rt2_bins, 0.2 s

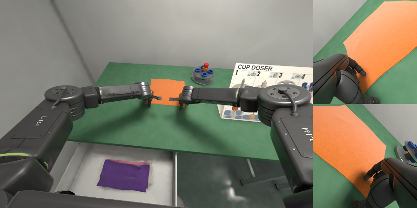R 613 -99 864, -6 0 -100, 100 -4 -6, 30, tips 13 10 105, 13 70 105, 6 36 63, -8 34 55, -18 33 50. L 620 87 864, -6 0 -100, -100 4 6, 31, tips 12 -10 105, 12 -71 105, 5 -36 62, -8 -34 56, -18 -33 50. Base. Head 5 50. Camera 132 7 1440, 64 6 -77, 9 -100 0

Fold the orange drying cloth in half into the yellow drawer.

0 126 128 128 128 128 128 207 128 128 128 128 128 128 128 128 128 128 128 128 128 128 128 127 128 128 128 128 128 207 128 128 128 128 128 128 128 128 128 128 128 128 128 128 128 128 128 128 128 128
